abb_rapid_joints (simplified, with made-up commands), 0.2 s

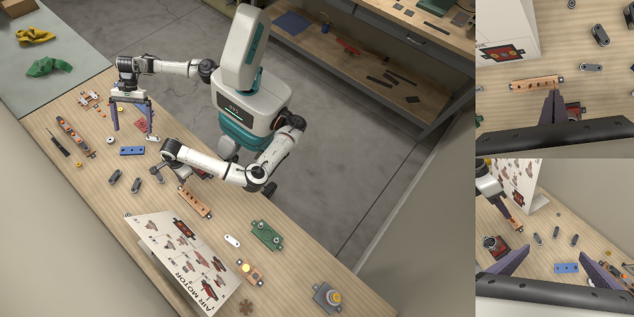R joints 72 63 -32 112 -88 97 10, 480 -272 222, 47 34 -82, 58 -81 0, 128. L joints 99 9 -81 76 -84 102 65, 485 6 118, 0 -1 -100, -5 -100 1, 2. Torso joints 286. Base. Camera 700 456 1151, -38 -29 -88, -65 76 3
T_ROB_R: MoveAbsJ [72.4,62.9,-32.1,112.2,-88.1,97.3,10.1], v10, fine, tool0;
T_ROB_R: g_MoveTo 128.0;
T_ROB_L: MoveAbsJ [99.2,9.2,-81.4,75.8,-83.6,101.5,65.3], v10, fine, tool0;
T_ROB_L: g_MoveTo 1.7;
Set_torso [286.3];
Set_base [0.0,0.0,0.0];

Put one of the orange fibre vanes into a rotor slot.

T_ROB_R: MoveAbsJ [72.4,62.9,-32.1,112.2,-88.1,97.4,10.1], v10, fine, tool0;
T_ROB_L: MoveAbsJ [104.8,11.3,-83.2,84.1,-76.3,100.6,72.3], v300, fine, tool0;
T_ROB_L: g_MoveTo 0.3;
